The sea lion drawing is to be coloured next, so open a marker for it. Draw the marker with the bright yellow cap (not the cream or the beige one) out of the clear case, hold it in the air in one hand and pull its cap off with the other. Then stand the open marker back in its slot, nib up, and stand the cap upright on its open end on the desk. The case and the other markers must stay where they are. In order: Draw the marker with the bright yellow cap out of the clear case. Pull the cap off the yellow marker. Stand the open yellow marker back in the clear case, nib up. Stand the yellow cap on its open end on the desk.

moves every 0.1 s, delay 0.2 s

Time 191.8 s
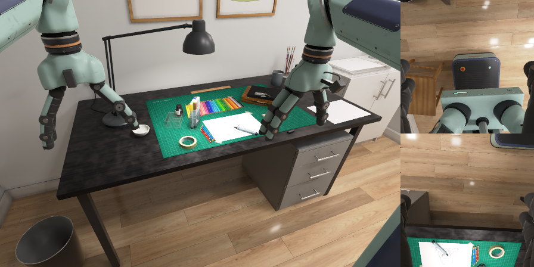C535 R569579377500600500406500466152t500408677i515590678m485590678e580528291 L441568355500600500594500534153t500592677i515409678m485409678e431531273

hold
R495502505500503502500t500504500i500497500m500497500 L500500501501501500500t500496500i500504500m500504500
R487504513500507505500t500507500i500493500m500493500 L500500503502502499500t500493500i500508500m500508500
R477508524500511510500t500510500i500490500m500490500 L501501505503503499500t500490500i500510500m500510500
R468511532501516513500t500510500i500489500m500489500 L501502507505504499500t500489500i500510500m500510500
R464513536501518515500t500509500i500489500m500489500 L502502510507506498500t500490500i500510500m500510500
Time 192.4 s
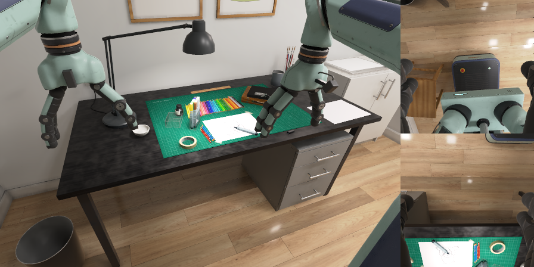C535 R565580381495600500404495472149t500413677i515585679m485585679e580529293 L441568356501600502595499532149t500587677i515415678m485415678e431531272

R461513537501519516500t500508500i500489500m500489500 L502501511508508497500t500492500i500511500m500511500
R461513538501519516500t500506499i500490499m500490499 L502501513509508497500t500494500i500511500m500511500
R462513538502520516500t500506499i500490499m500490499 L503502513509509497500t500495500i500511500m500511500
R462513537502520516500t500506500i500489500m500489500 L502502513509509497500t500494500i500511500m500511500
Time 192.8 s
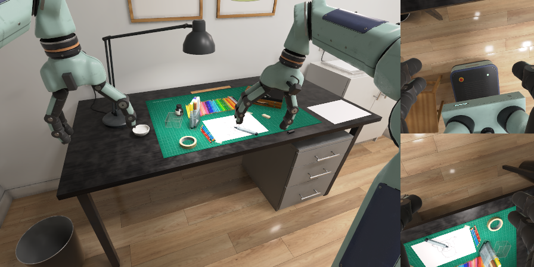C535 R549585396474597504403474498124t500425677i515571679m485571679e579532305 L442569360504599511597493523124t500575677i515428678m485428678e428530270

R462514537502519517500t500507500i500489500m500489500 L502502513510509497500t500493500i500511500m500511500
R461514537502519517500t500508500i500488500m500488500 L502502514510509496500t500492500i500511500m500511500
R462514537502520517500t500509500i500488500m500488500 L503503514510509496500t500492500i500511500m500511500
R462515537502521518500t500509500i500488500m500488500 L502502514510509497500t500491500i500512500m500512500
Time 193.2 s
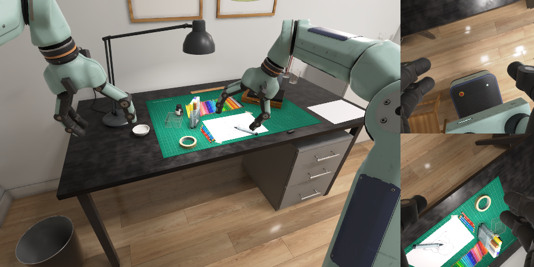C535 R532591412456589514415453524104t500432677i515559678m485559678e578535314 L443570367510597524599487508104t500568677i515441678m485441678e425530266

R462515536502523519500t500509500i500488500m500488500 L502502513510509497500t500491500i500512500m500512500
R464515534503523519500t500509500i500488500m500488500 L502502513509508497500t500491500i500512500m500512500
R467515531504522519500t500509500i500488500m500488500 L501503513509508497500t500491500i500512500m500512500
R470515528504521518500t500509500i500488500m500488500 L502502513509508497500t500491500i500512500m500512500
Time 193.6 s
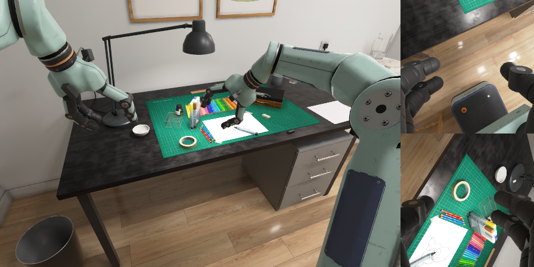C535 R515597428442575531440435546079t500443677i515545678m485545678e576538319 L444571373519592535598483493080t500557677i515455678m485455678e421529263

R474514525503521518500t500510500i500488500m500488500 L502502512509508497500t500490500i500512500m500512500
R476513522503519517500t500511500i500488500m500488500 L501502511508507497500t500490500i500512500m500512500
R482512517503516514500t500512500i500489500m500489500 L501502509507506498500t500489500i500512500m500512500
R487510513503513511500t500512500i500495500m500495500 L501502508506505498500t500489500i500506500m500506500
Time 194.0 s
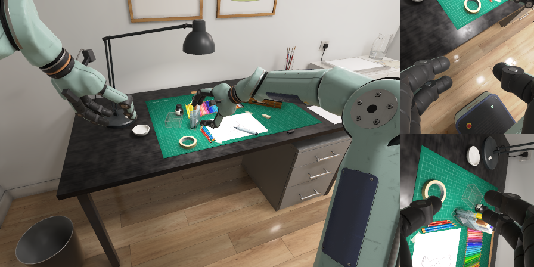C535 R502603440437558552475422557054t500454677i515531678m485531678e576540322 L445572379527586543596481479056t500546677i515468678m485468678e418530262

R489508510503512510500t500512500i500496500m500496500 L501501507505505498500t500488500i500506500m500506500
R489508510502511509500t500512500 L500501507504504498500t500488500i500504500m500504500
R491508509502510508500t500501500i500499500m500499500 L501501506504504498500t500488500
R492507507502509508500t500505498i500494498m500494498 L501501505504504499500t500497499i500503499m500503499
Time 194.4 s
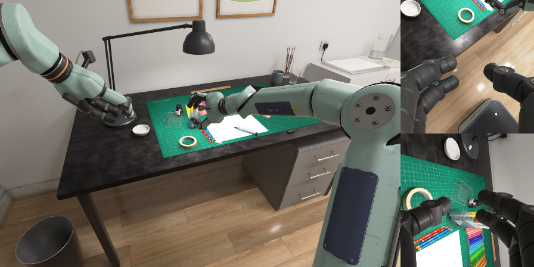C535 R496607446440546565499418557032t500468677i515523678m485523678e579544327 L446573382532582548593480470033t500533677i515477678m485477678e416530262

R493506506502509507500t500502500i500499500m500499500 L501501505504503499500t500491497i500507498m500507498
R493504507502509507500t500505500e516524517 L501502505504503499500t500497500i500501500m500501500
R493505507502508508500i500502501m500502501e510523517 L501501505503503499500t500496499i500502499m500502499
R492507508502511510500t500503499i500498499m500498499e507526520 L500501507504505498500t500502501i500497501m500497501
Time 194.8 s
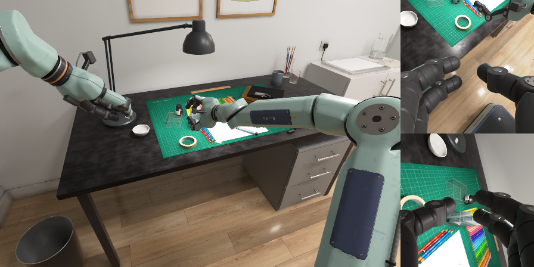C535 R493610449445538574516418554024t500473676i515520677m485520677e587553334 L446573385536578550591480464018t500523676i515483677m485483677e414531262

R490510510503514512500t500501500i500501500m500501500e501529524 L502502510506506498500t500499500
R488511510504516514500t500501500e492527526 L501503511507506498500
R489512509504517515500e483522526 L501502511508507497500
R490513509505518516500e475518525 L501502511508508497500
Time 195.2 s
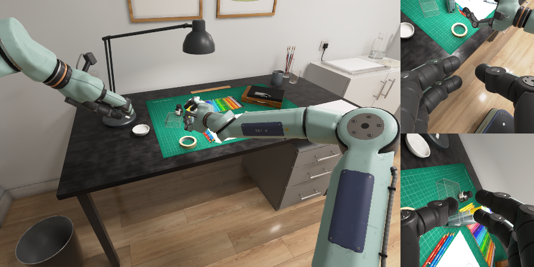C535 R490613453454528584538420547022t500476676i515520677m485520677e589563342 L447574388542574553588482456019t500522676i515481678m485481678e413532263

R491513509505519516500e466516524 L501503512508508497500
R492514508505520517500e459515523 L502503513508508497500
R493514507505522517500e451514522 L502503513509508497500
R492515508505523518500e444515521 L502503514509508497500
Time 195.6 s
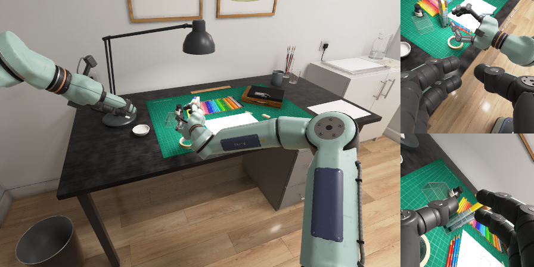C535 R486618457473514595566431529022t500477676i515522678m485522678e579572352 L448575393551566556582484445018t500521676i515481678m485481678e409534265

R491514508505523518500e446525521 L502503514509509497500
R491514509506523519500 L502503515509509497500
R492515510505523519500 L502503515509509496500
R493515511505523519500 L502503513509508496500
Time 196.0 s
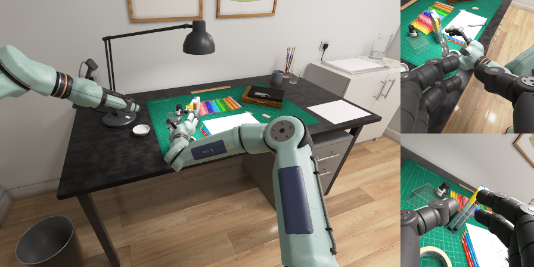C535 R483623461502503600587451500023t500477676i515522678m485522678e559579361 L449576399560556556573489433018t500521676i515481678m485481678e405538271

R495514515505522517500 L501502511508506497500
R500512521504519514500 L501501508506505498500
R506508525503513510500 L501501506504504499500
R509504524502506505500 L501501504503503499500
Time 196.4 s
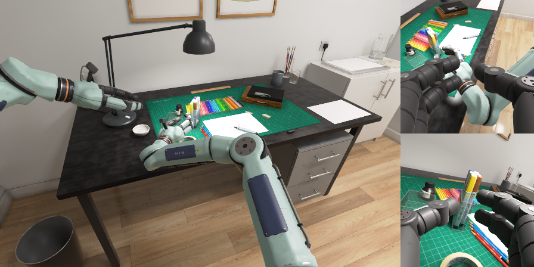C535 R482629466532501595592476469023t500477676i515522678m485522678e539597367 L450577405569547556565495424018t500521676i515481678m485481678e399544277

R509501519 L501500503
R505500511500500500500
hold
R500499500
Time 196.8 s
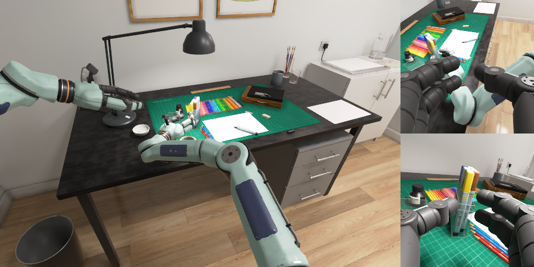C535 R485631475541501591590483460023t500477676i515522678m485522678e530605368 L450577407571544555562497422018t500521676i515481678m485481678e398547279

hold
hold
hold
R504499510
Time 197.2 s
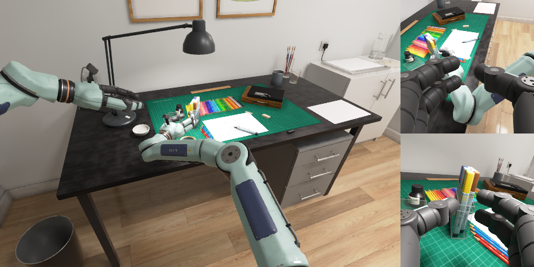C535 R485631475540502591590483460023t500477676i515522678m485522678e530605368 L450577407571544555562497422018t500521676i515481678m485481678e398547280

R507500519
R509501523
R508501521
R507500518
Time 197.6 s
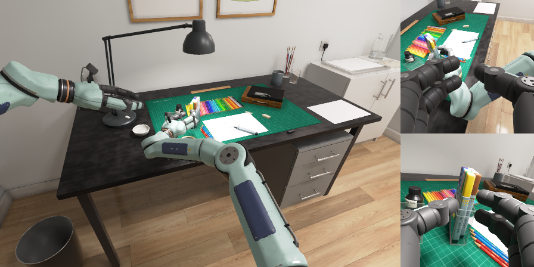C535 R487631481541502591590483460023t500477676i515522678m485522678e529606367 L450577407571544555562497422018t500521676i515481678m485481678e398547279

R506500515t500501500i500499500m500499500
R505500511t500504500i500496500m500496500
R504500508
R502500504t500504500i500496500m500496500
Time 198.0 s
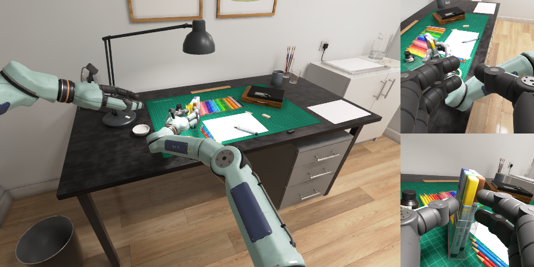C535 R490631488541501591590483460022t500477676i515521678m485521678e526609367 L450577407571544555562497422018t500521676i515481678m485481678e398547279

Rt500504500i500496500m500496500
R500500500t500504500i500495500m500496500
Rt500499500i500501500m500496500
Ri500501500m500495500
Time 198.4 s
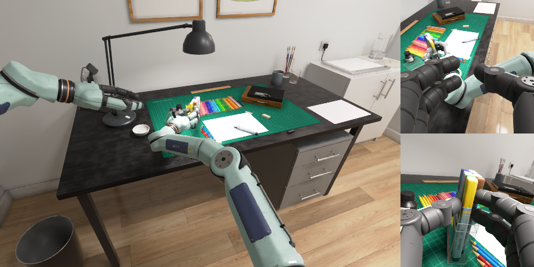C535 R491631490541501591590483460013t500481676i515518678m485517678e526609367 L450577407571544555562497422018t500521676i515481678m485481678e398547280

Rt500502499i500498499m500500499
Rt500507498i500495499m500499499
Rt500508498m500499499
R500497500
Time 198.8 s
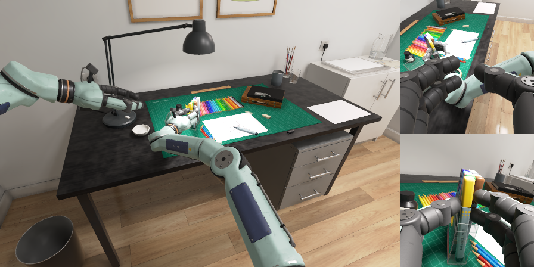C535 R491631490540501591590483460013t500481676i515517678m485515678e526609367 L450577407571544555562497422018t500521676i515481678m485481678e398547280

R500490500t500505499i500496499m500497499
R500480500t500504499m500496499
R500470500
R500463500
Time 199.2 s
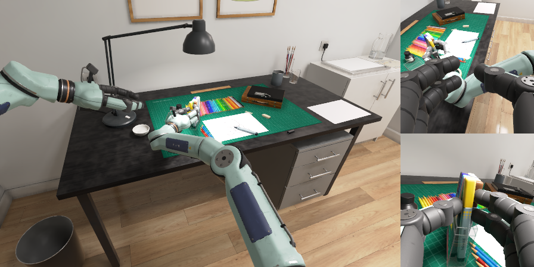C535 R491628490540501591590483460011t500483677i515517678m485516678e526608367 L450577407571544555562496422018t500521676i515481678m485481678e398547279

R500462499
R500464499
R500471500
R500479500
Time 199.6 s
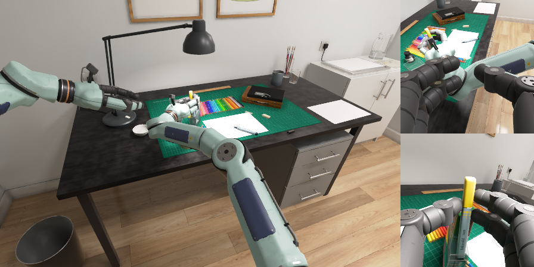C535 R491614490540502591590483460011t500483677i515517678m485515678e527601366 L450577407571544555562497422018t500521676i515481678m485481678e398547280

R500490500
hold
R500500500
hold
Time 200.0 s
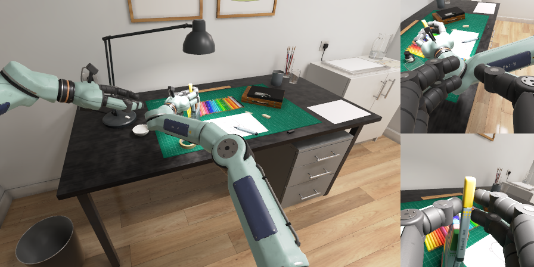C535 R491606490540502591590483460011t500483677i515517678m485515678e526596365 L450577407571544555562497422018t500521676i515481678m485481678e398547280

Rt500505498i500495498
R499497493t500508497i500493498m500494498 L501501502502502499500
R496494484t500511495i500490496m500492497e512491499 L501502505504504498500
R493490474500498498500e520484499 L500504509506506497500
R492489466501497496500t500512496m500492497 L499505513508508496500
R492488463503496494500t500511496i500491497 L500505514510509495500
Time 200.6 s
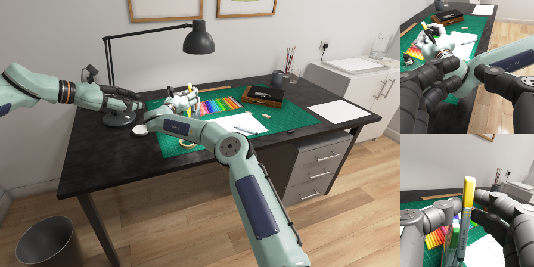C535 R490605486540501592590483461010t500483676i515516678m485515678e529594365 L451577407573542554560498420018t500521676i515481678m485481678e396549281

R492490463504493490500 L499505515510509495500
R492490463504491487500 L500505515510510494500
R493490461505490486500 L500505516511511494500
R492489459507489484500e525478491 L500506518512511494500
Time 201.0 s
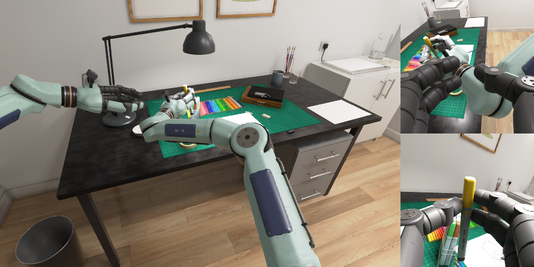C535 R486600471533495594591475467009t500483676i515516678m485515678e539585363 L451579413582531549550506413018t500521676i515481678m485481678e392559290

R492489459507488483500e524479490 L502506518512511494500
R492491462506489484500 L504506517511509494500
R492491464506490485500 L506505515509508495500
R492489462506489484500 L511504513507506496500
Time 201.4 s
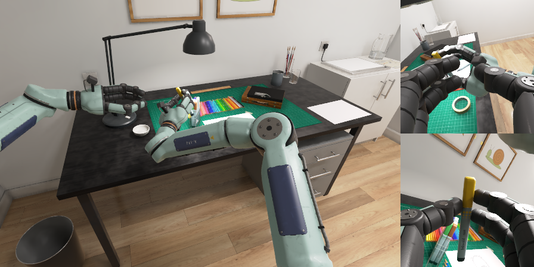C535 R482596454514481597588457479009t500483676i515516678m485515678e551575359 L451581420591516538536517408018t500521676i515481678m485481678e393576305

R493488460506488483500 L517504511504504498500
R494490466506489486500 L517502507
R495493476504492490500 L513501505501500499500
R497497488502496494500 L507500504
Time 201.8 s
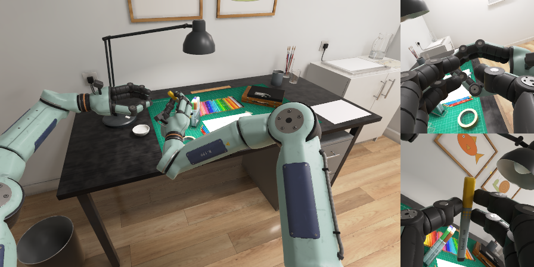C535 R479591438492472596579439489009t500483676i515516678m485515678e558565353 L456583425595508531528525407018t500521676i515481678m485481678e402589317

hold
R500500499
hold
hold
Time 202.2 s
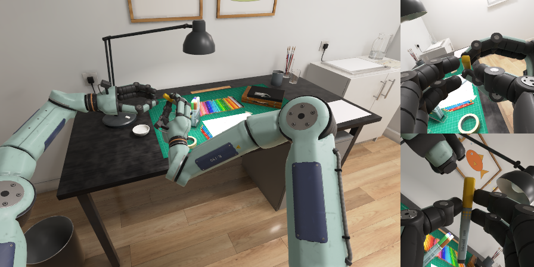C535 R477589432482469593573432492009t500483676i515516678m485515678e560560349 L459583427595507530528525407018t500521676i515481678m485481678e404590318

hold
Rt500514494i500489496m500490496 L506501503499502500500
Rt500520491i500484494m500485494 L512502505499503499500
Rt500521490i500483493m500484493 L518504506499503499500
L516503504
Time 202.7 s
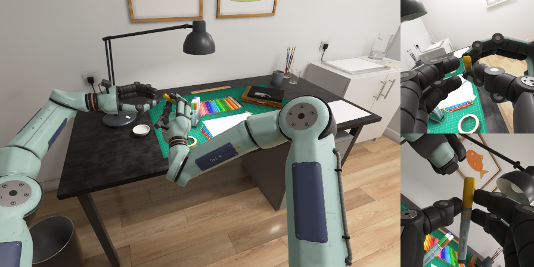C535 R477589431482469593573432492009t500484676i515516678m485515678e561560349 L461583428595507529526525407018t500521676i515481678m485481678e407592320

L516502503500501500500
L515500503t500501501i500501500m500501500
L513501503t500497501i500504500m500504500
L510501502t500496500i500502500m500505500
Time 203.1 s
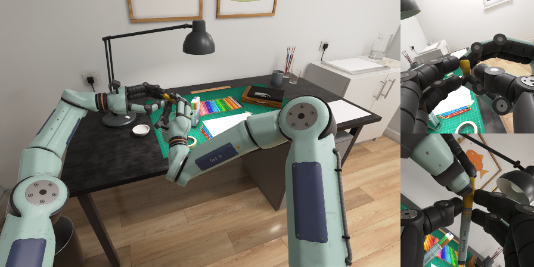C535 R477589431482469593573432492008t500484676i515515678m485514678e561560349 L468585430596506527524524406018t500521676i515481678m485481678e416597325

L505500501t500494500i500500499m500505500
R499499500 Lt500494500i500499500m500505500
Lt500495500i500499500m500500499
Lt500499499m500502499
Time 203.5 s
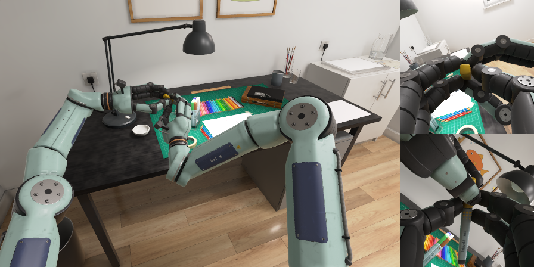C535 R477590431482469593573432492008t500484676i515515678m485514678e561560349 L471585430596507527525524406011t500517677i515482678m485484678e418597326

Lt500492496i500507498m500508497
Lt500485492i500513495m500515494
Lt500480490i500517493m500519492
Rt500517492i500485494m500486494 Li500514494m500518493
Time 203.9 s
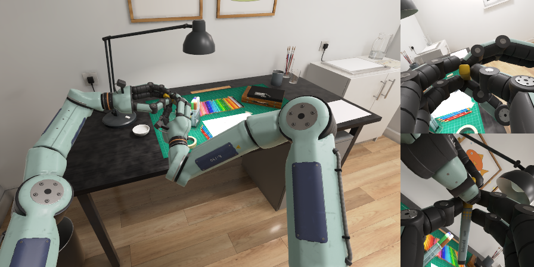C535 R477589431482469593573432492008t500484676i515515678m485514678e560560349 L471585430596507527525524406008t500514676i515483678m485484678e418597326

R501500501t500512495i500489496m500490496
R501501501t500509497i500491497m500492497
R502502502t500506498i500493498m500494498
R502503502t500505498i500495498m500495498
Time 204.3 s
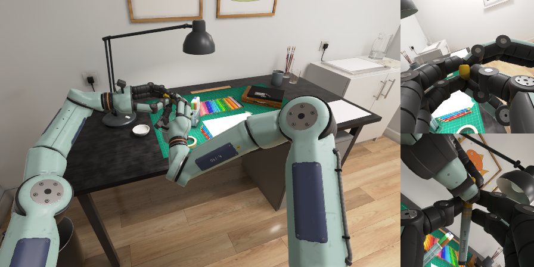C535 R477589431482469593573432492008t500484676i515515678m485515678e561560349 L471585430596507527525524406006t500513675i515484677m485486677e418597326

Rt500504499i500496499m500496499
Rt500503499i500497499m500497499
Rt500502499
Ri500497499m500497499
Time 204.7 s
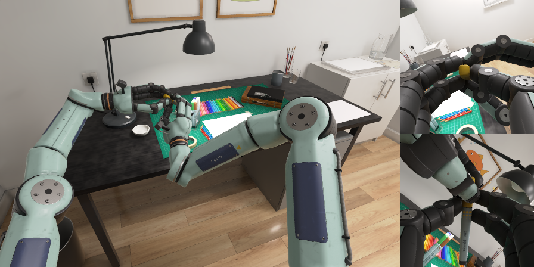C535 R478590432482469593573432492010t500483677i515516678m485515678e561560349 L471585431596507527525524406006t500513675i515484677m485486677e418597326

Rm500498499
R502502502i500498499
R503503502t500501500
R504504502
R504504503
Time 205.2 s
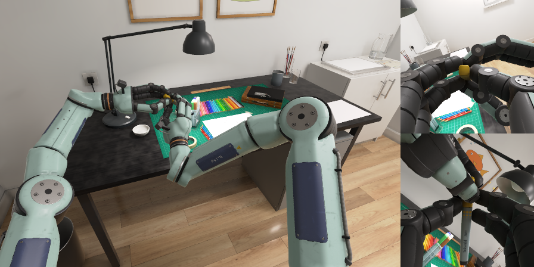C535 R478590432482469593573432492011t500483676i515516678m485516678e561560349 L471585431596507527524524406005t500513675i515484677m485486677e418597326

R503504502
Lt500488494i500510496m500512495
Lt500488495i500509496m500511496
hold
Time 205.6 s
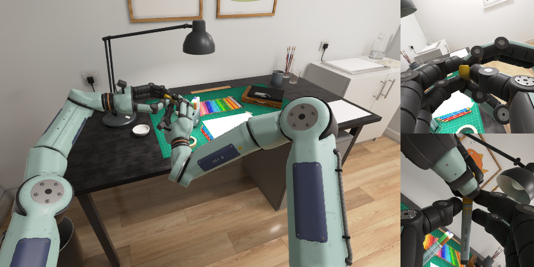C535 R479591432482469593573433492011t500482677i515516678m485516678e561561349 L471585430596507527524524406005t500513675i515484677m485486677e418597326

hold
Rt500503499i500497499m500496499
Rt500510496i500492497m500491497
Rt500517493i500486495m500485495
Rt500521490i500482493m500482493
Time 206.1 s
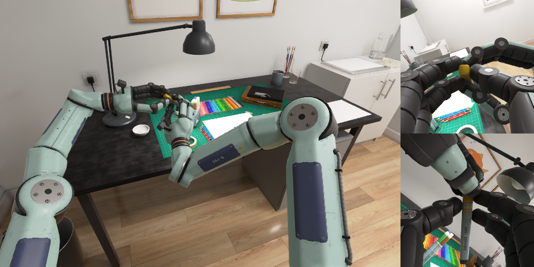C535 R479591432482469593573433492011t500482677i515516678m485516678e561561349 L471585430596507527524524406006t500513676i515484677m485486677e418597326

hold
hold
hold
hold
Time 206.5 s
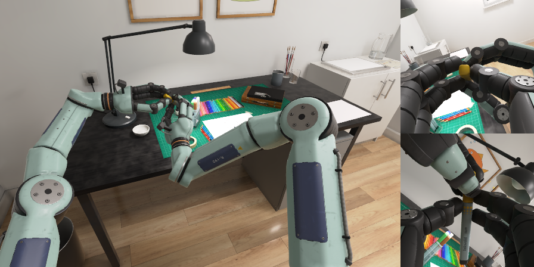C535 R479591432482469593573433491008t500484676i515515678m485515678e561561349 L471585430596507527524524406006t500513676i515484677m485486677e418597326

L499499500e510507505
R501502501 Le514511507
R502503501 L499499500
R503504501
R504505501 L498498499t500486494i500511496m500512496
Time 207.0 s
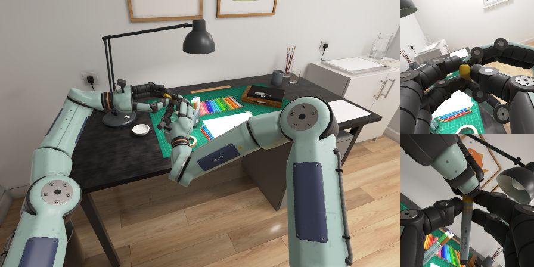C535 R479590432482469593573433492008t500484676i515515678m485515678e561560349 L471584430596507527524524406006t500514676i515484677m485486677e422598327

R505506502 Lt500484493i500512495m500514495
R505506502 L497497499t500482491i500514494m500515493e505502502
R505507503 L496496499t500481491i500515494m500516493e507504503
R507508503 L496496499t500480491m500516493e502500501
